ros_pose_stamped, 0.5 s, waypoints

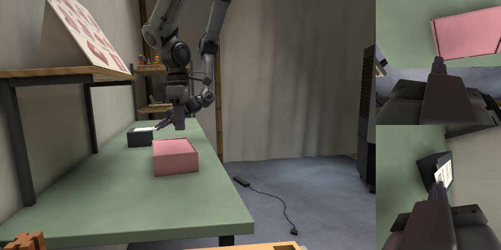R 398 -325 81, 88 -6 -47, 47 -3 88, 5. L 330 102 152, 0 0 -100, -32 -95 0, 0. Base. Camera 396 766 268, -13 -98 -17, -99 14 -6
right_pose: {position: {x: 0.3977, y: -0.3249, z: 0.0813}, orientation: {x: 0.628, y: 0.585, z: 0.350, w: 0.376}}
right_gripper: {position: 0.0047}
left_pose: {position: {x: 0.3299, y: 0.1018, z: 0.1517}, orientation: {x: 0.987, y: -0.164, z: 0.001, w: 0.001}}
left_gripper: {position: 0.0000}
base: {forward: 0.0000, left: 0.0000, turn_left: 0.000}

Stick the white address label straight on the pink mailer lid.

right_pose: {position: {x: 0.3957, y: -0.3246, z: 0.0873}, orientation: {x: 0.628, y: 0.582, z: 0.352, w: 0.378}}
right_gripper: {position: 0.0012}
left_pose: {position: {x: 0.3296, y: 0.1011, z: 0.1520}, orientation: {x: 0.986, y: -0.169, z: 0.001, w: 0.001}}
base: {forward: 0.0003, left: 0.0000, turn_left: 0.000}
